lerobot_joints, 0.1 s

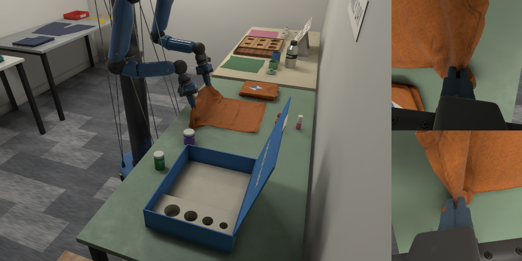R joints -23 -24 118 -4 -76 -82, 333 -126 107, 29 5 -95, 92 25 30, 4. L joints -14 -28 119 -1 -74 -92, 322 161 106, 29 -5 -95, -92 27 -30, 4. Torso joints 801. Base. Camera 855 -1454 881, -30 78 -55, 94 35 -1
{"right_j1.pos": -22.6, "right_j2.pos": -24.4, "right_j3.pos": 117.5, "right_j4.pos": -3.9, "right_j5.pos": -76.2, "right_j6.pos": -82.0, "right_grip.pos": 4, "left_j1.pos": -13.8, "left_j2.pos": -27.8, "left_j3.pos": 119.5, "left_j4.pos": -1.3, "left_j5.pos": -74.3, "left_j6.pos": -92.2, "left_grip.pos": 4, "t1.pos": 801.0, "forward.pos": 0.0, "left.pos": 0.0, "turn_left.pos": 0.0}

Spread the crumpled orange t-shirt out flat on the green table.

{"right_j1.pos": -23.1, "right_j2.pos": -24.7, "right_j3.pos": 117.1, "right_j4.pos": -4.0, "right_j5.pos": -76.1, "right_j6.pos": -81.4, "right_grip.pos": 0, "left_j1.pos": -14.0, "left_j2.pos": -28.1, "left_j3.pos": 119.1, "left_j4.pos": -1.3, "left_j5.pos": -74.2, "left_j6.pos": -91.9, "left_grip.pos": 0, "t1.pos": 800.9, "forward.pos": 0.0, "left.pos": 0.0, "turn_left.pos": 0.0}
